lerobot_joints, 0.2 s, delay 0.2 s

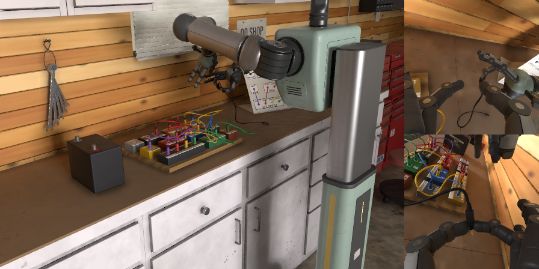R joints 90 46 -113 70 -10 52 124, 693 -166 193, 16 89 -43, 85 9 52, 5, tips 0 -13 128, 23 78 145, 0 10 130, -23 78 145. L joints 107 15 -101 85 -48 -3 -109, 687 -92 283, 47 -45 -76, -15 -89 43, 23, tips 0 21 145, 23 -98 133, 0 -20 147, -23 -103 129. Torso joints 831. Base. Camera -688 1305 658, 67 -66 -33, -71 -71 -2
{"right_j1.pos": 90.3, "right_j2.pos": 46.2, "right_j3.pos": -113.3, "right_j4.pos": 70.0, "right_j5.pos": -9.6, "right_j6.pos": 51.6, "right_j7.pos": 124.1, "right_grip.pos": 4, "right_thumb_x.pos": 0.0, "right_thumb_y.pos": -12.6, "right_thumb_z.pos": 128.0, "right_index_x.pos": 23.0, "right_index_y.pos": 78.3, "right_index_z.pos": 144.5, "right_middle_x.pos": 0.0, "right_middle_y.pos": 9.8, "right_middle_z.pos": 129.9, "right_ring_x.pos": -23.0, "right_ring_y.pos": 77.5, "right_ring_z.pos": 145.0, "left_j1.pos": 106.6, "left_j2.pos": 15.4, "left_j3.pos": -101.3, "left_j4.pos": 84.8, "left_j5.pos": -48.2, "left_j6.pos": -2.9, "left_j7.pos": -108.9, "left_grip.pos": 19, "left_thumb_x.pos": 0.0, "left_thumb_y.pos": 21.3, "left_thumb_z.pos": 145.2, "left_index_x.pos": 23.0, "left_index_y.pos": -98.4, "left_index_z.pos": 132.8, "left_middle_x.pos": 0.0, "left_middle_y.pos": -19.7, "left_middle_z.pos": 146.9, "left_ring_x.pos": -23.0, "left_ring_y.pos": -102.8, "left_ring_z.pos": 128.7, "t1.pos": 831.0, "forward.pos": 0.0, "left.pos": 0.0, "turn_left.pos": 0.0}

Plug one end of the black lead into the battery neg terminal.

{"right_j1.pos": 90.4, "right_j2.pos": 46.2, "right_j3.pos": -113.3, "right_j4.pos": 70.3, "right_j5.pos": -9.6, "right_j6.pos": 51.2, "right_j7.pos": 124.1, "right_grip.pos": 0, "right_thumb_x.pos": 0.0, "right_thumb_y.pos": -5.3, "right_thumb_z.pos": 123.8, "right_index_x.pos": 23.0, "right_index_y.pos": 78.0, "right_index_z.pos": 144.6, "right_middle_x.pos": 0.0, "right_middle_y.pos": -4.1, "right_middle_z.pos": 120.9, "right_ring_x.pos": -23.0, "right_ring_y.pos": 77.2, "right_ring_z.pos": 145.1, "left_j1.pos": 104.3, "left_j2.pos": 8.6, "left_j3.pos": -102.3, "left_j4.pos": 78.4, "left_j5.pos": -46.4, "left_j6.pos": -5.4, "left_j7.pos": -109.0, "left_grip.pos": 19, "left_thumb_x.pos": 0.0, "left_thumb_y.pos": 21.3, "left_thumb_z.pos": 145.2, "left_index_x.pos": 23.0, "left_index_y.pos": -102.6, "left_index_z.pos": 128.7, "left_middle_x.pos": 0.0, "left_middle_y.pos": -20.8, "left_middle_z.pos": 146.1, "left_ring_x.pos": -23.0, "left_ring_y.pos": -102.9, "left_ring_z.pos": 128.5, "t1.pos": 831.0, "forward.pos": 0.0, "left.pos": 0.0, "turn_left.pos": 0.0}
